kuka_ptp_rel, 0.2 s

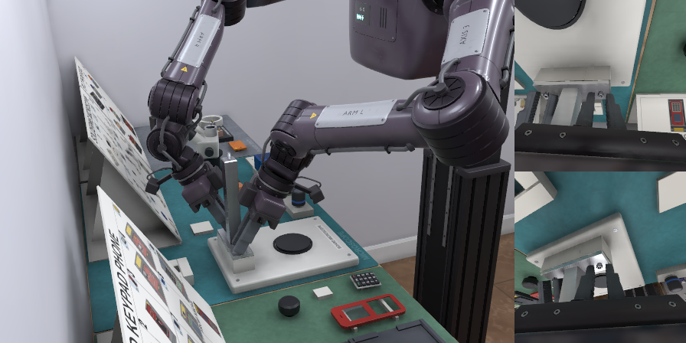R joints 85 -2 -129 56 -57 46 -5, 448 10 72, -47 18 -87, -36 -93 1, 16. L joints 52 44 -88 111 -42 -54 119, 452 95 73, 49 -10 -86, 17 98 -1, 16. Torso joints 821. Base. Camera 686 957 595, -28 -88 -39, -95 32 -4

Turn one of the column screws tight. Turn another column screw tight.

R: PTP_REL {A1 0.10, A2 -1.86, A3 -2.02, A4 -1.83, A5 -0.19, A6 2.13, A7 -2.64}
R: GRIP(0.0)
L: PTP_REL {A1 0.07, A2 -1.29, A3 0.07, A4 -0.59, A5 -2.03, A6 -1.71, A7 4.30}
L: GRIP(0.0)
SET_torso({t1 0.8})
